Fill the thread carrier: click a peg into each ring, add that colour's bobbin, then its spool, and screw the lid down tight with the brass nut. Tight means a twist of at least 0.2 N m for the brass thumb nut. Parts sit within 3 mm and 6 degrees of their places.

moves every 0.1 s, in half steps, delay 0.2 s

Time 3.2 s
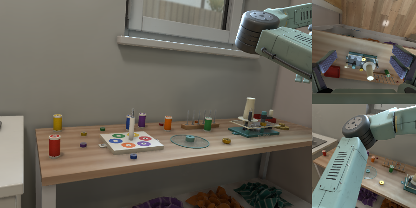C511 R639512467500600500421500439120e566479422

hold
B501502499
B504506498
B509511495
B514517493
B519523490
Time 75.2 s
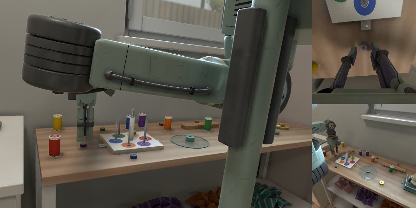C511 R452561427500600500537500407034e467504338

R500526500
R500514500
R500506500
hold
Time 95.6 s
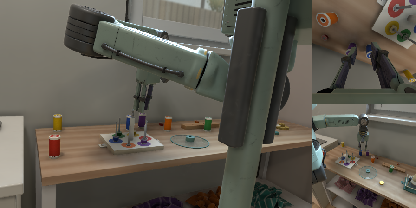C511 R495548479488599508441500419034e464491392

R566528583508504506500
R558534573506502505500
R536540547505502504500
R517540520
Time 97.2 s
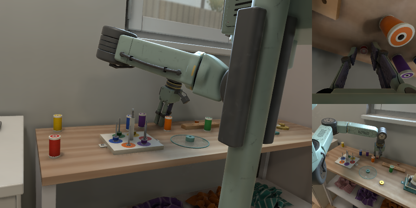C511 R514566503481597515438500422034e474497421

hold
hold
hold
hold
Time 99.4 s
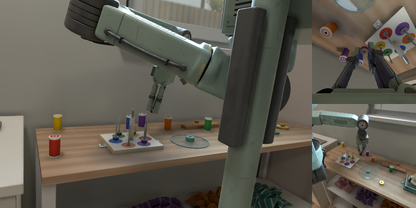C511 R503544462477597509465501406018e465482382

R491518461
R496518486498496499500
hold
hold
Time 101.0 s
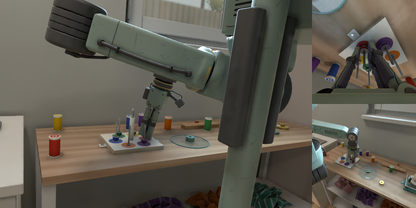C511 R499562447477597505477500403018e462490370

hold
hold
R499502502
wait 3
R498502499500500500511
hold
hold
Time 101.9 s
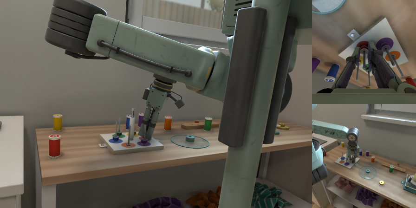C511 R499562447477597505477500403018e462491370

hold
hold
hold
hold
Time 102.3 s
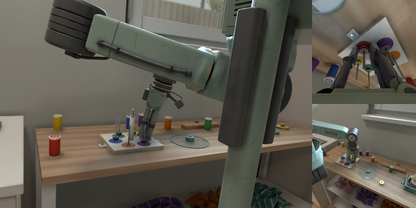C511 R498562447477597505477500403029e462491370

hold
R500474500
R502446501
R503414505
R510400513500502500500
R527418542500508500500
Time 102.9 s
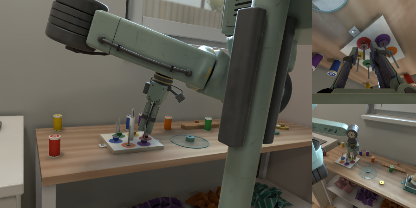C511 R499555447477597506477500403029e462488369

R551456570500514500505
R564492591500516500500
R570512597500518500500
R570520597500518500500
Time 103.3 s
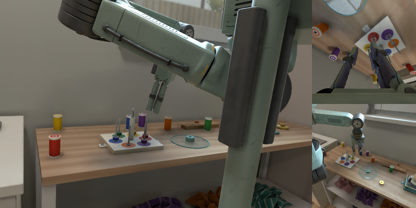C511 R506541457477597507471500404032e465481377

R568522595500518500500
R568522595501518498500
R568524595501520498500
R570524597503520500500
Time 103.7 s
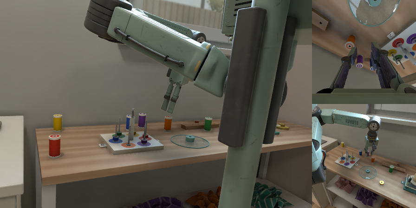C511 R520545476478597509459499409034e470480403

R568524595503518500500
R570522597503518500500
R568522595502518501500
R568522595502520501500
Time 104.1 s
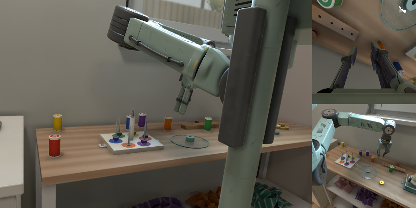C511 R534550496480597512448500415034e480483424

R567524594503520500500
R565522593503518500500
R559522585503516500500
R543526560503512500500
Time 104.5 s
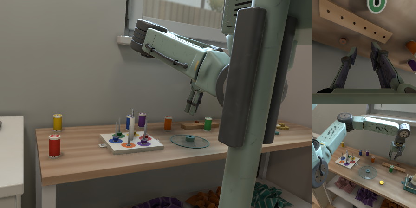C511 R548554515481597514437499423034e494488441

R521530534503506500500
R505522512
hold
hold
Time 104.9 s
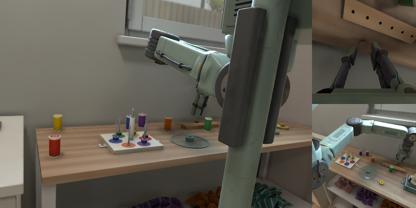C511 R556559526482597516432500427034e505493450

hold
R500514500
R501528498
R501534498
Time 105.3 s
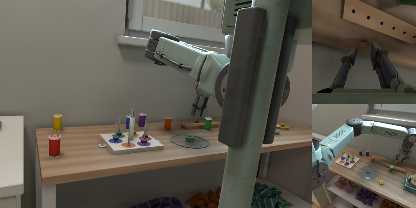C511 R556560526482597517432500427034e505494450

R501528498
R500518500
hold
R500500500
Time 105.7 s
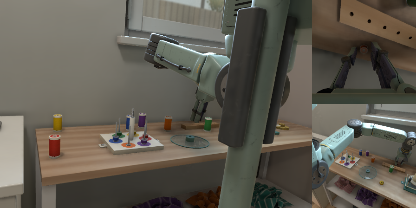C511 R556566526482597517432500427034e505496451

R500500500500500500480
hold
hold
hold
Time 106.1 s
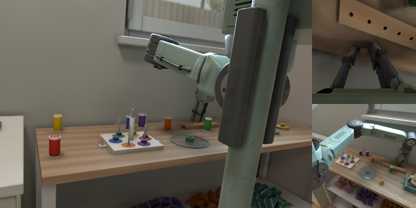C511 R556566526482597517432500427031e505497451

hold
hold
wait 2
R500488500
R498476496
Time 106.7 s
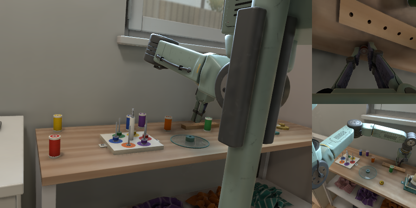C511 R556566526482597517432500427018e505497451

R484462473
R469456447
R454462424
R448474410e427478435
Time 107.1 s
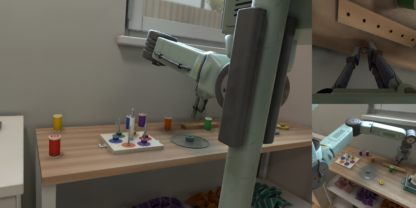C511 R554561523482597517432500427018e503494449

R443482404e423484427
R443484401497500500500
R443482401
R443482401
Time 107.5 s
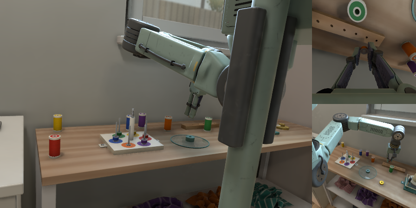C511 R543555505482597518431501427018e488489436

R443482401
R443484401
R444484402
R443482404
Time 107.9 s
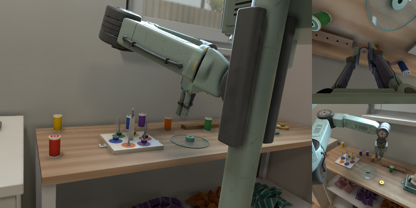C511 R532551485482597518431501427018e475485418

R443482404
R441482402
R439482405
R435482407
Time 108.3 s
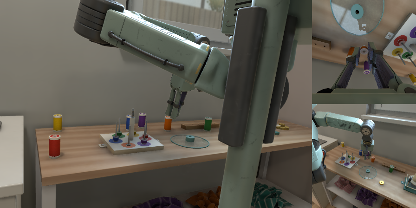C511 R520548465482597517431500427018e467483395

R431482412
R427482416e503536361
R421482420
R420484424
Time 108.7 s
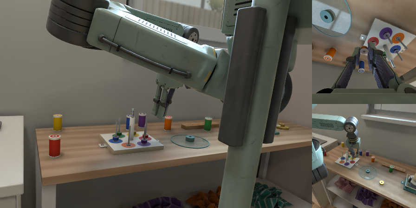C511 R507544446482597517431500427018e463486367

R418492433
R424504441
R452520464
R476528485
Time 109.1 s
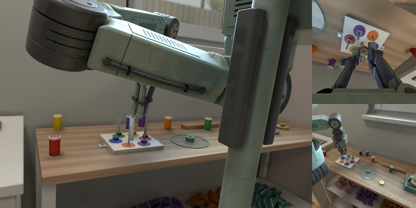C511 R491541431483597517431500427018e468495340

R494522498
hold
R500502500
hold
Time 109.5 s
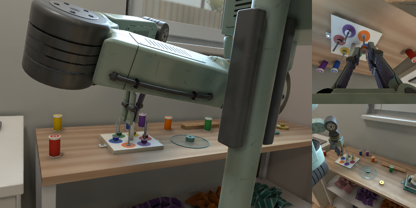C511 R486546428482597516431500427018e470500333

R500502500
R500508500
R500518500
R502534501
R501546498
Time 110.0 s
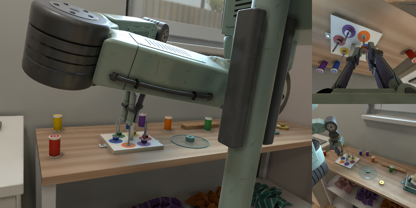C511 R486546428482597516432500427018e470501332

R500556500
R500554500
R500544500
R501532498
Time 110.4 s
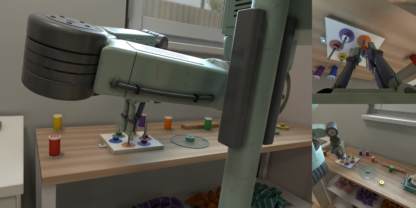C511 R486555428482597516432500427018e470505332

R501516498
hold
hold
R500502500500500500511
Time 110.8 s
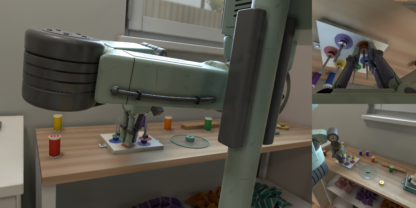C511 R486562428482597517432500427018e470508332

hold
hold
hold
hold
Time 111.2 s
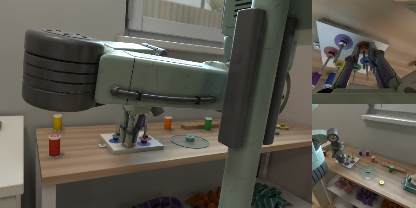C511 R486562428482597517431500427026e470508331

hold
R500476500
R500450500
R502422501
R506408508500498497500
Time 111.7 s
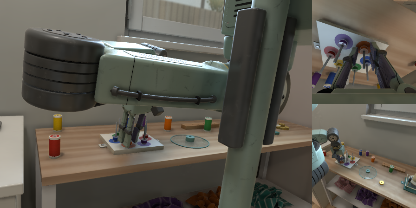C511 R486561428482597517432500427029e470507332

R528412526500490494500
R551434549500484494513
R570468565498478493500
R578496572498474490500
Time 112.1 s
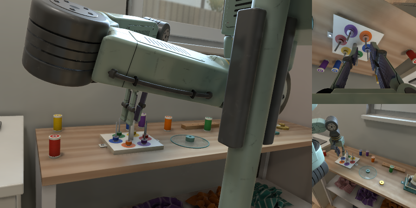C511 R488544430483597516434501425029e469498335

R581508575499474489500
R584510577501472490500
R583510576499472492500
R581508575499472492500e505490636
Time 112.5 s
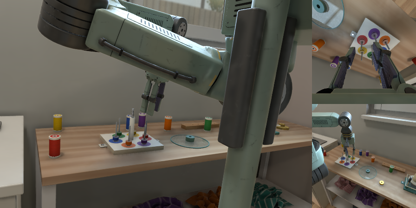C511 R503540444486598512447503415042e464486359

R583508576498474490500e506512637
R584510577498474490500e517510631
R581510575499474492500
R581508575499472492500
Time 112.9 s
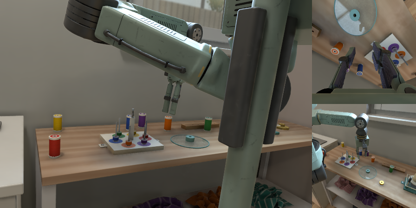C511 R520542459490599508465504406042e465483388

R583508576498472493500e542514614
R583510576498472493500e543534613
R583510576497472492500
R579508573498472493500
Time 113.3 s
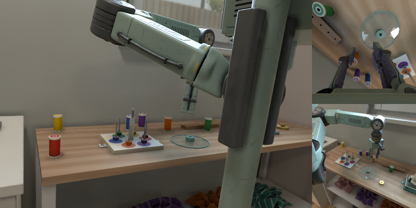C511 R537544475494600505484504401042e473482412

R578508572497474495500
R569510564498478496500
R548518546498484496500
R523522522
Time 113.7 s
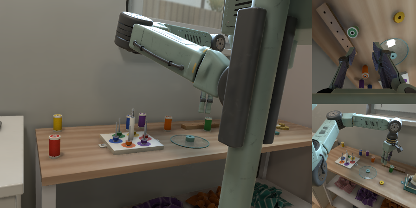C511 R554546490498600501504501400042e485486432

R506518508501498498500
hold
hold
hold
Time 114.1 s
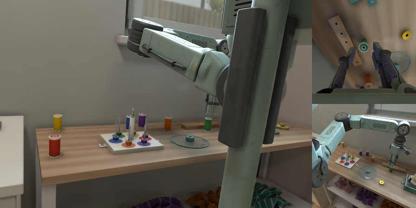C511 R561549496499600499511499401042e491488439

R500512500
R500524500
R500536500
R500538500
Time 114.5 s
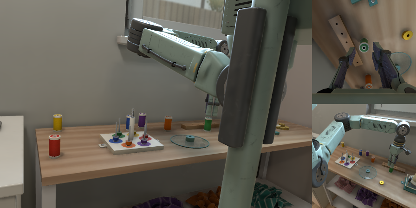C511 R561550496500600500511500401042e491488439

R500536500
R500526500
R498514499
hold
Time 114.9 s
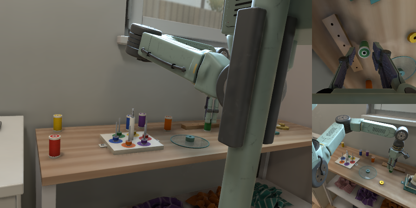C511 R561558496500600500511500401042e490492440

R500500500
R500500500500500500480
hold
hold
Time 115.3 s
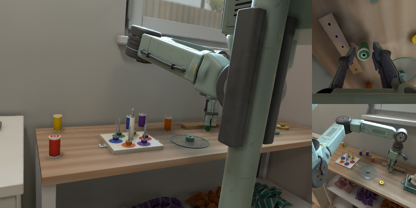C511 R561559496500600500511500401042e490493440

hold
hold
hold
hold
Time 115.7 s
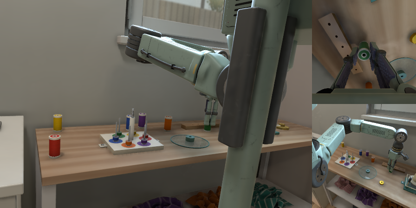C511 R560559496500600500511500401027e490493440

hold
R500488500
R496476499
R469466484
R438466465
R415470451
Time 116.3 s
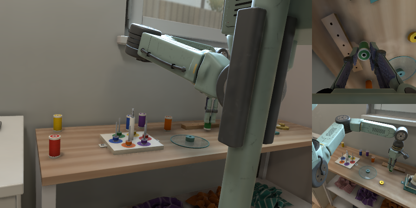C511 R560556496500600500511500401027e490491439

R406474446
R405476448
R405476448
R405476448
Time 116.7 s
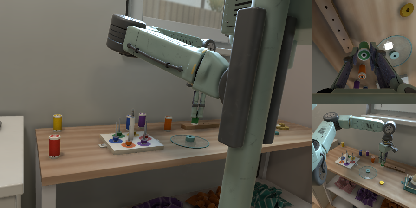C511 R543550486500600501511501401027e479488425

R404476447
R405476445
R404476447
R404476447
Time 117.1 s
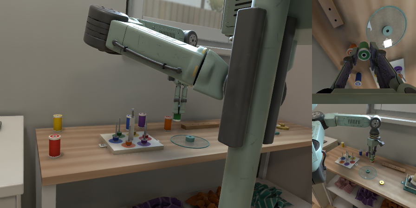C511 R523545475500600500511500401027e469487406

R404476447
R407476449
R404476447
R404476447500498500500
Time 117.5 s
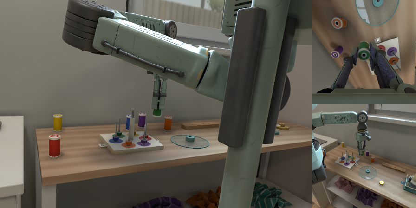C511 R503540464500600500511500401027e463488386

R405478448
R411486453
R420498455
R447516470
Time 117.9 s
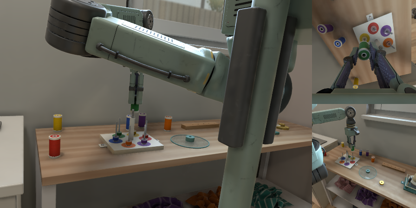C511 R484536453500600501512500401027e462490368

R476528488
R496522499
hold
hold
